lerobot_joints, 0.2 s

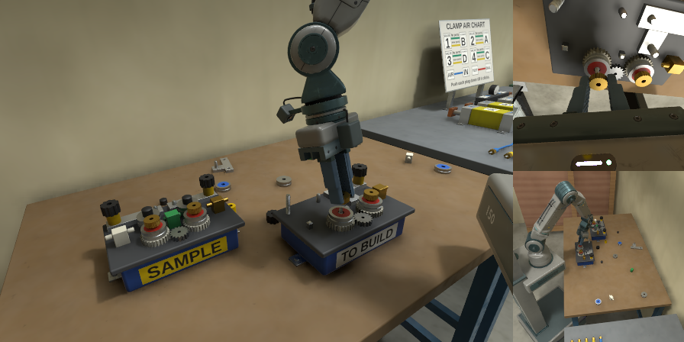R joints 42 32 38 128 -20 45 -146, 384 -35 119, -27 11 -96, -38 -93 0, 24. Torso joints 556. Base. Camera 345 397 359, 36 -83 -42, -92 -38 -5
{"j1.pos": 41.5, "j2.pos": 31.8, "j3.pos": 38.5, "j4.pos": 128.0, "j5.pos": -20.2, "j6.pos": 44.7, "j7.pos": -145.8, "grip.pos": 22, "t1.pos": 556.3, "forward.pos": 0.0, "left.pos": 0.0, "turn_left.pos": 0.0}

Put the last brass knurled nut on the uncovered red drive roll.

{"j1.pos": 40.6, "j2.pos": 33.1, "j3.pos": 37.5, "j4.pos": 127.9, "j5.pos": -21.1, "j6.pos": 43.6, "j7.pos": -144.8, "grip.pos": 0, "t1.pos": 556.2, "forward.pos": 0.1, "left.pos": 0.0, "turn_left.pos": 0.0}
